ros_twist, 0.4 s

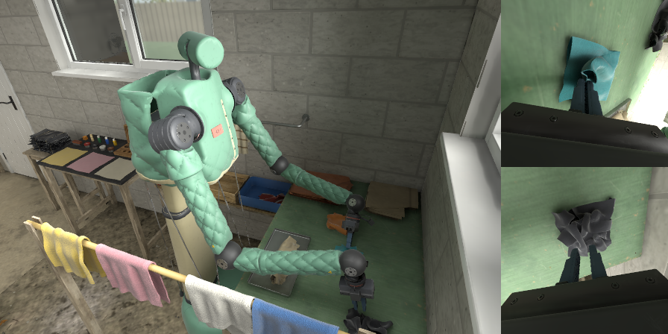R 819 -301 938, 24 -4 -97, 97 0 24, 18. L 738 78 840, 1 -64 -77, -16 -76 63, 3. Base. Camera 769 -1052 1974, -36 77 -53, 92 39 -6

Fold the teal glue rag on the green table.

right_twist: {linear: {x: 0.000, y: 0.000, z: 0.000}, angular: {x: 0.00, y: 0.00, z: 0.00}}
right_gripper: {position: 0.018}
left_twist: {linear: {x: 0.029, y: -0.001, z: -0.017}, angular: {x: 0.00, y: 0.00, z: 0.00}}
left_gripper: {position: 0.004}
cmd_vel: {linear: {x: 0.000, y: 0.000}, angular: {z: 0.000}}
